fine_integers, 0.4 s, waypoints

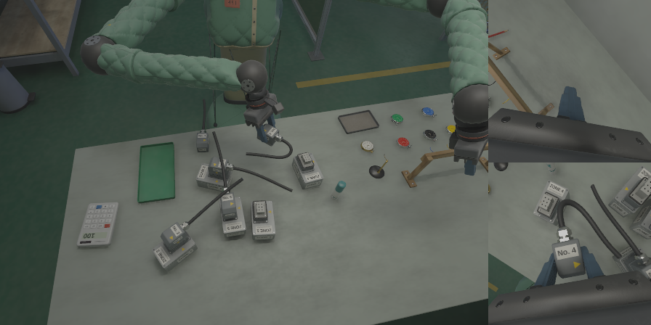R 780 88 157, 20 27 -94, 81 -58 1, 42. L 958 617 225, 32 39 -86, 77 -64 0, 0. Camera 1344 15 875, -53 -1 -85, 0 100 -1
78050,8776,15699,-26230,-13534,-4646,4190,95807,61746,22540,-25670,-12000,-6952,0

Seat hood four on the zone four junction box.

78559,10157,16940,-23411,-17201,-4188,3189,95803,61747,22542,-25673,-11997,-6956,0
